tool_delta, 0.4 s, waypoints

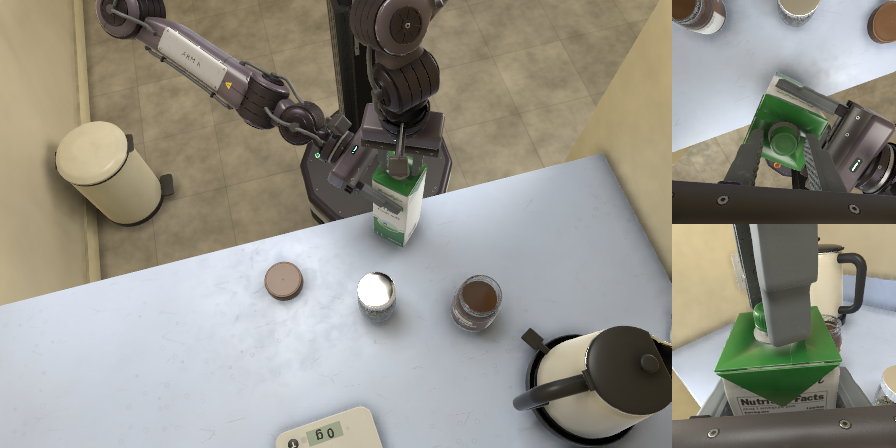R 56 830 430, 82 26 -51, -52 0 -85, 66. L 45 758 438, 0 100 0, -98 0 21, 38. Camera 1001, -7 91 41, 100 7 0

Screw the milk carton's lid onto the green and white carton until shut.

R501500500500500500496 L500500499500500500462
